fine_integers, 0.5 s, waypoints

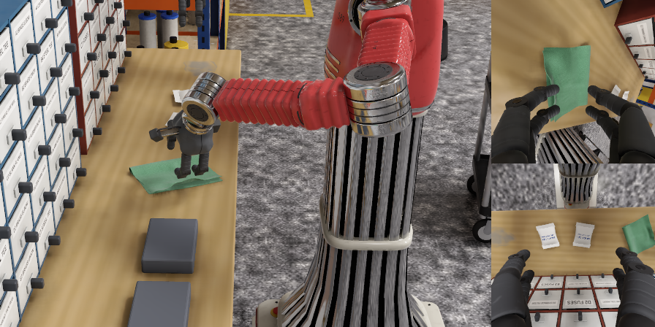R 435 -46 1118, 0 0 -100, 0 100 0, 126, tips 18 -74 147, 18 74 147, -18 74 147, -18 -74 147. L 435 298 917, 24 -57 -78, 30 -73 62, 42, tips 18 29 147, 18 -29 147, -18 -29 146, -18 29 147. Camera 311 1792 1675, 0 -89 -46, -100 -1 2
43476,-4648,111822,-6,-31394,-1,12610,1842,-7384,14667,1842,7366,14673,-1842,7366,14673,-1842,-7365,14673,43478,29817,91746,24340,4813,1678,4231,1843,2941,14659,1842,-2890,14669,-1842,-2889,14643,-1842,2888,14655

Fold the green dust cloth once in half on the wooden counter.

43485,-4653,111814,-8,-31400,-5,12610,1842,-7381,14668,1842,7362,14674,-1842,7362,14674,-1842,-7362,14674,43060,30985,98052,24335,4809,1653,5950,1843,3785,14658,1842,-3813,14667,-1842,-3812,14642,-1842,3816,14652
